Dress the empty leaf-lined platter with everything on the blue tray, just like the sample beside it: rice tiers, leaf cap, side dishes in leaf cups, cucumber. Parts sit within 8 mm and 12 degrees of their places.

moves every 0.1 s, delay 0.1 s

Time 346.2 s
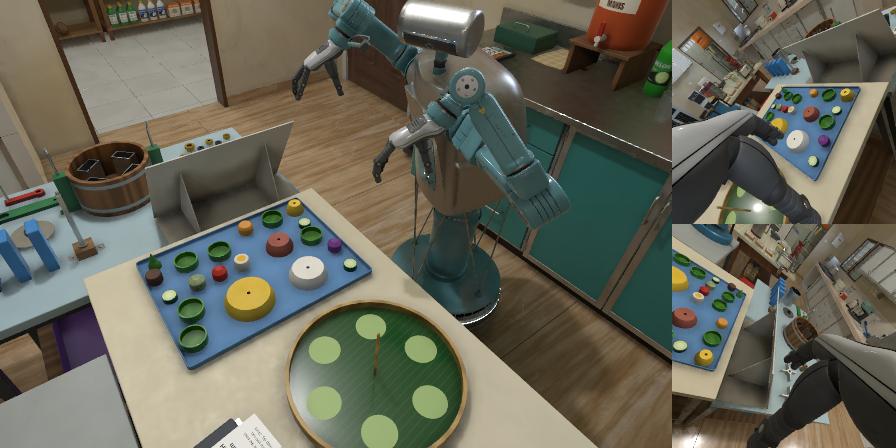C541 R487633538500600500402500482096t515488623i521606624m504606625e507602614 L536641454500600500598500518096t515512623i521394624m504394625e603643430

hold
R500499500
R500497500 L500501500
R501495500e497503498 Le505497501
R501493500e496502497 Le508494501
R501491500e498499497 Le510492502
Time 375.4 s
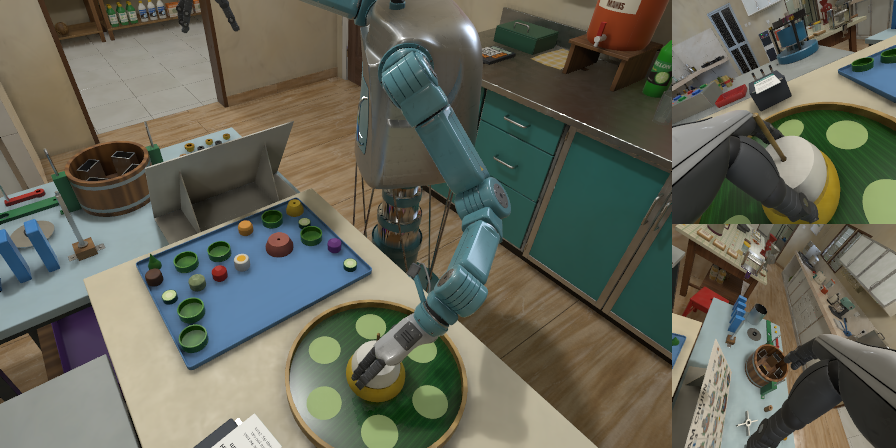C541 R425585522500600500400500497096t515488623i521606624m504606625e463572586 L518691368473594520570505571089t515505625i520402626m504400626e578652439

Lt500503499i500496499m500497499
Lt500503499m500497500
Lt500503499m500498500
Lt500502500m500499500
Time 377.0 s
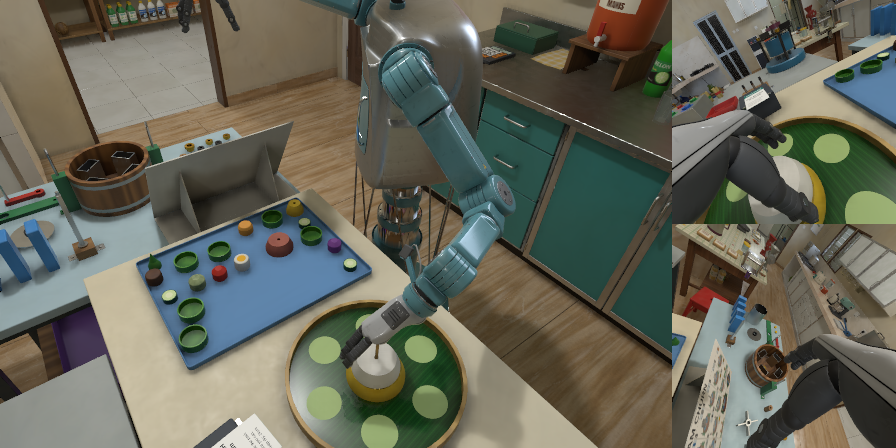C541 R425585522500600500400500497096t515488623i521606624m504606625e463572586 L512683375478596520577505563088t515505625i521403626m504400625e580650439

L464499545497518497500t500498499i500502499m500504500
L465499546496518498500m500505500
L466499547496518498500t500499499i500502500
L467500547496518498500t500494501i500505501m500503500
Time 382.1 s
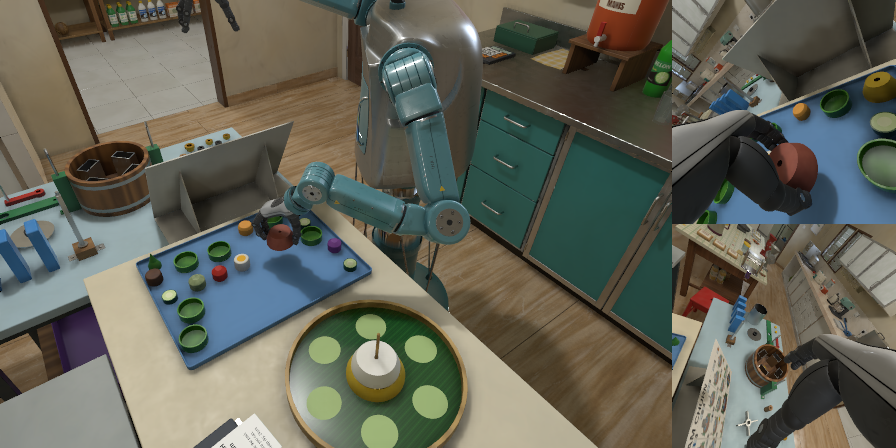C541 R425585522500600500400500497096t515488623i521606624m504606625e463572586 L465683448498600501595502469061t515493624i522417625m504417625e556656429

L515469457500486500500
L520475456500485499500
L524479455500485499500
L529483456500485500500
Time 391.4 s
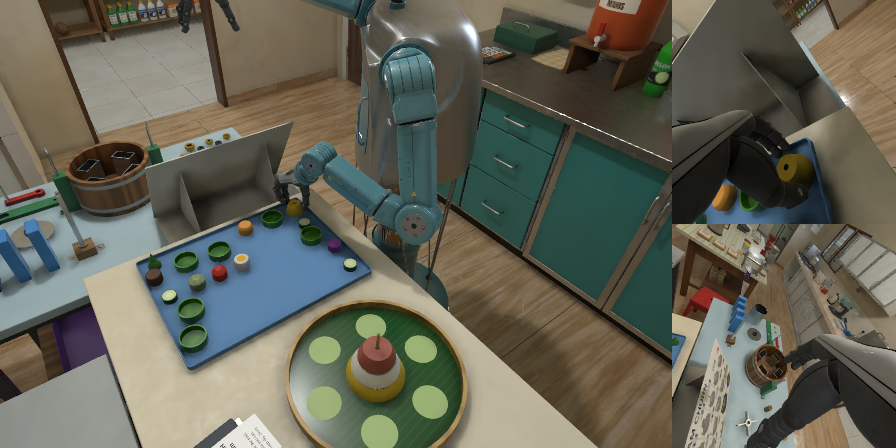C541 R425585522500600500400500497096t515488623i521606624m504606625e463572586 L469697497499600501581502441050t515486624i521421626m504420625e546667443

L500500500
Lt500497500i500503500m500503500
L500500500t500492500i500509500m500508500
Lt500498500i500501500m500501500
Lt500494499i500503499m500501499
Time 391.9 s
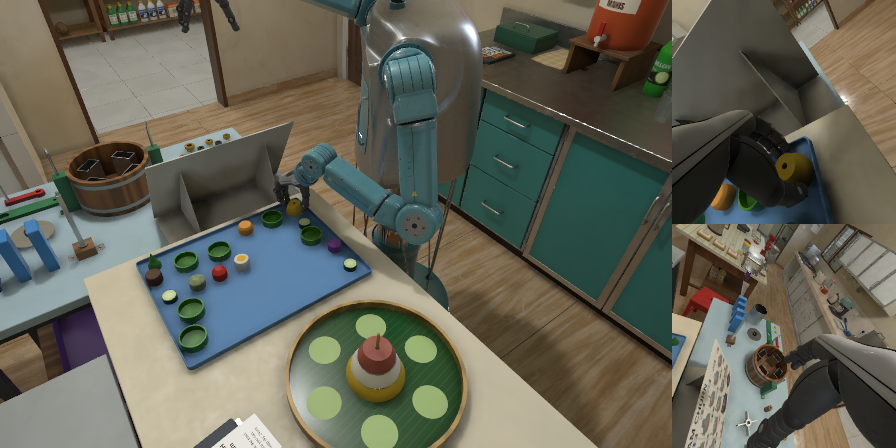C541 R425585522500600500400500497096t515488623i521606624m504606625e463572586 L469697497499600501581502441044t515483624i521424626m504424625e547666443

Lt500501500i500501500m500504500
Li500501500m500505500
hold
Lt500497500i500502500m500499500
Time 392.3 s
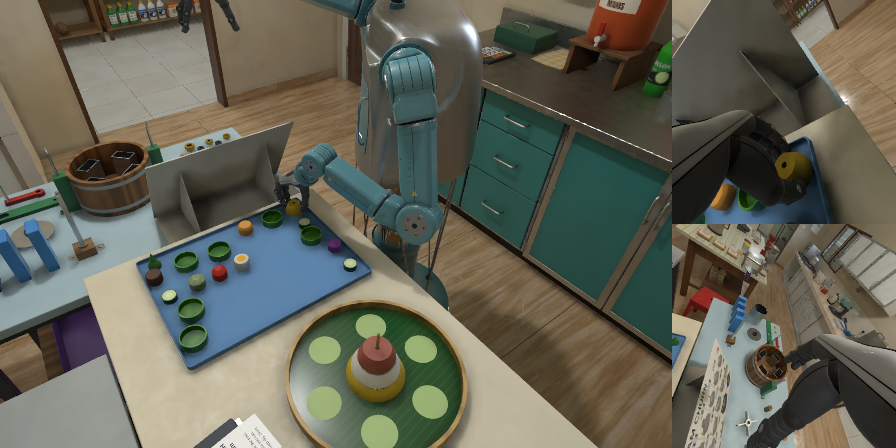C541 R425585522500600500400500497096t515488623i521606624m504606625e463572586 L469697497499600501581502441040t515482624i521426626m504427625e547666443

Lt500493499i500504499m500500499
Lt500495500i500503500
Lt500495500i500503500m500501500
L500500497t501495499i500504499m500502500
L501500493t501494499i500505499
L502500491t501493499
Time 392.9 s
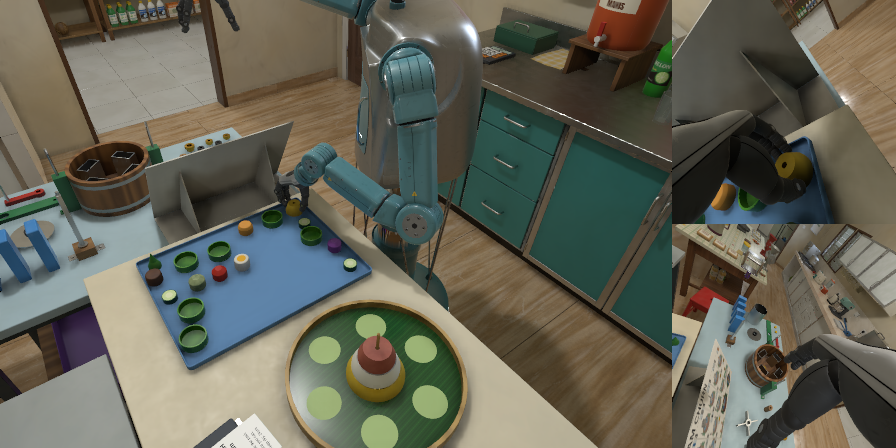C541 R425585523500600500400500497096t515488623i521606624m504606625e463572586 L469697497499600501581502441037t515479625i521427626m504427625e547666442

L502500492t500495499i500504499
Lt500498500i500501500m500501500
L500500498t500501500i500499500m500499500
Lt500502500i500498500m500498500
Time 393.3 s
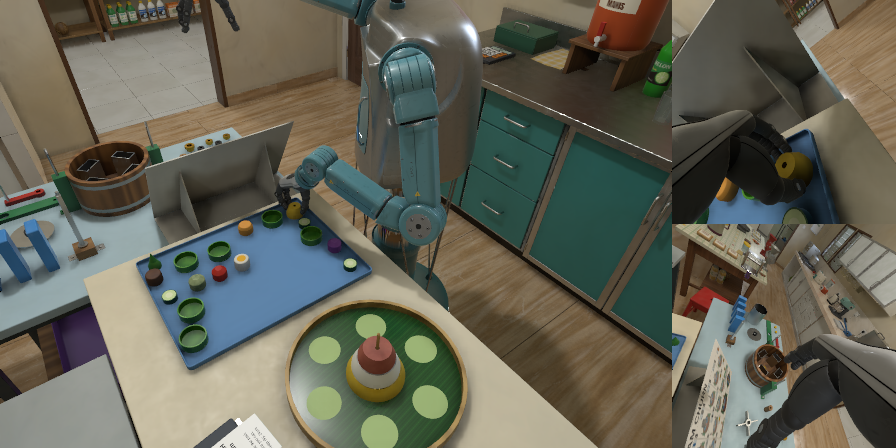C541 R425585522500600500400500497096t515488623i521606624m504606625e463572586 L470697494499600501581502441037t515479624i521428625m504428625e548665440

Lt500502500i500498500m500497500
Lt500503500i500497500m500497500
Lt500506500i500494500m500494500
Lt500507500i500492500m500493500
Lm500494500
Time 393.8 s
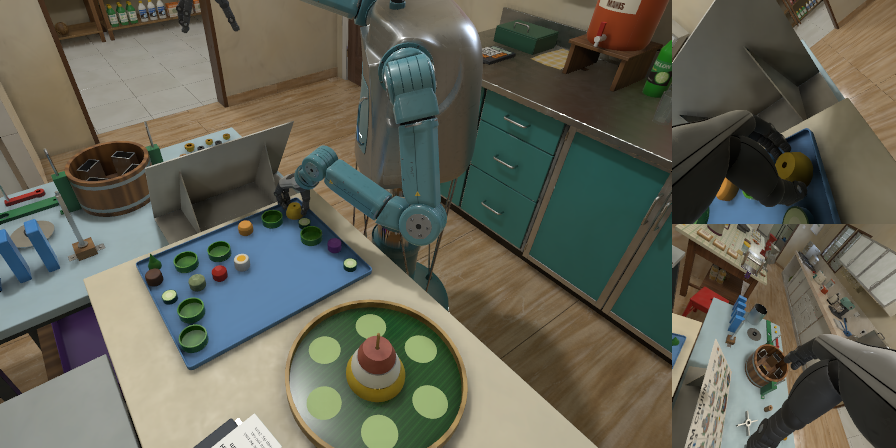C541 R425585522500600500400500497096t515488623i521606624m504606625e463572586 L470697494499600501581502441045t515484624i521423625m504423625e548665440

hold
hold
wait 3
L499504501
L498507501t500499500i500501500m500501500
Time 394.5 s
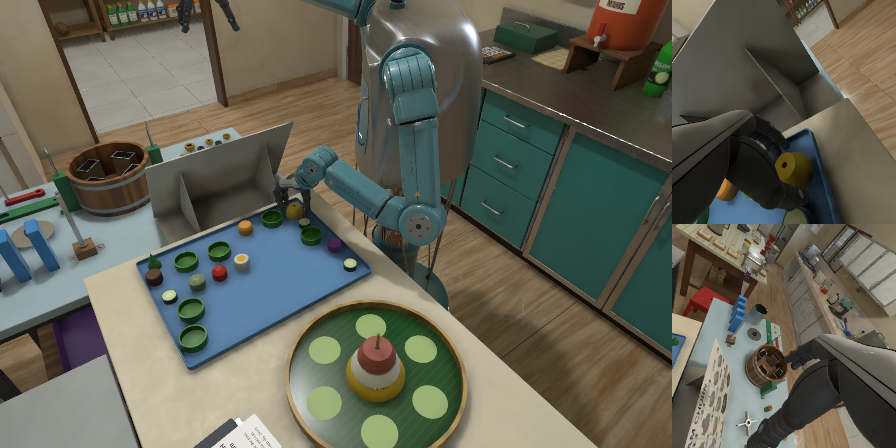C541 R425585522500600500400500497096t515488623i521606624m504606625e463572586 L470697494499600501581502441056t515489624i521417625m504417625e548665440

L498508500
L499507500
hold
hold
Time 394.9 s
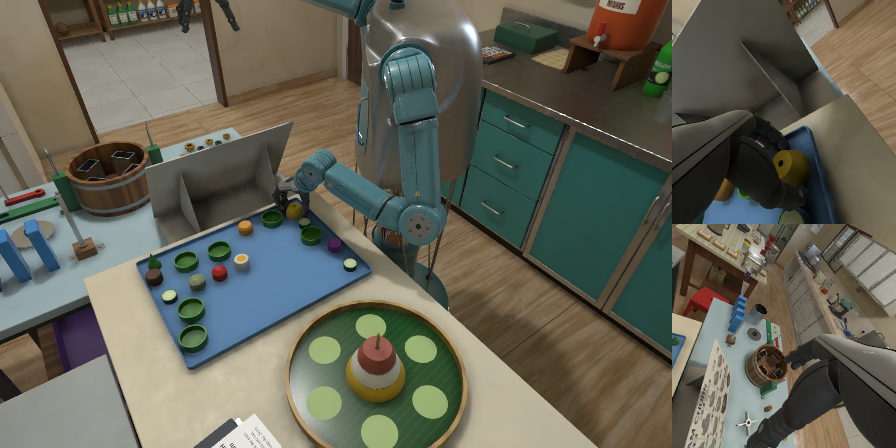C541 R425585522500600500400500497096t515488623i521606624m504606625e463572586 L469700494499600501581502441055t515488624i521418625m504418625e548665440

hold
Lt501495500i500505500m500505500
hold
Li500505500m500505500
Li500505500m500505500
